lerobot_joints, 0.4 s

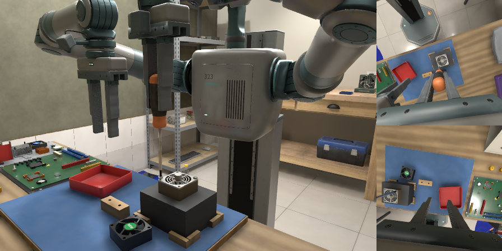R joints 110 31 -91 110 -71 93 -95, 530 -110 184, 0 0 -100, -10 -99 0, 50. L joints 109 23 -79 98 110 -105 -116, 545 69 265, 0 0 -100, 27 96 0, 29. Torso joints 573. Base. Camera 941 402 340, -81 -54 -23, -56 83 0
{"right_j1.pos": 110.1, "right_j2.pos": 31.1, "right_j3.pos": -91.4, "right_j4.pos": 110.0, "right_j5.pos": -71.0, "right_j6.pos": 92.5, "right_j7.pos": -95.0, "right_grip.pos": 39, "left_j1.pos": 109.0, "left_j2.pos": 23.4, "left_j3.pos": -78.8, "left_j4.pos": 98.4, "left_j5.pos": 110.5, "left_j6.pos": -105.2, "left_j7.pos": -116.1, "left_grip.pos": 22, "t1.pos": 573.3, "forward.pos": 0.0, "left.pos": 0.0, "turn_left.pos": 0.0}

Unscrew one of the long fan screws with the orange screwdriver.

{"right_j1.pos": 110.1, "right_j2.pos": 31.1, "right_j3.pos": -91.4, "right_j4.pos": 109.9, "right_j5.pos": -70.9, "right_j6.pos": 92.6, "right_j7.pos": -95.1, "right_grip.pos": 39, "left_j1.pos": 110.1, "left_j2.pos": 23.6, "left_j3.pos": -80.8, "left_j4.pos": 98.6, "left_j5.pos": 111.2, "left_j6.pos": -103.5, "left_j7.pos": -118.0, "left_grip.pos": 0, "t1.pos": 572.3, "forward.pos": 0.0, "left.pos": 0.0, "turn_left.pos": 0.0}
